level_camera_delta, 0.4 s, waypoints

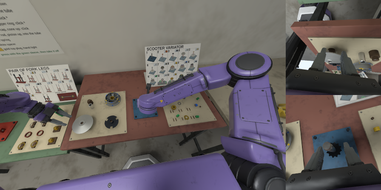R 13 532 347, -4 82 57, 100 0 8, 56. L -441 539 228, 57 82 -7, 12 0 99, 40. Base. Head -9 53. Camera 605, 0 80 61, 100 0 0

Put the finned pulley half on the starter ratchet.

R491424471500501500500 L499500499500500500500 B499500500
